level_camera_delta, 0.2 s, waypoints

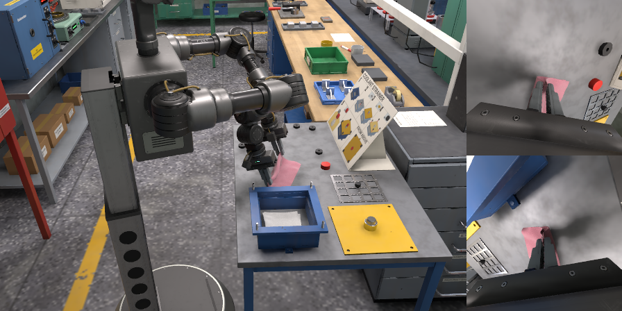R 109 920 1250, 33 94 -10, -90 34 26, 4. L 173 919 1455, 33 94 -10, 90 -34 -26, 9. Base. Camera 1814, -1 54 84, 100 3 0

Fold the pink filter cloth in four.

R471517508499500496502 L471517508498500497496 B500500500
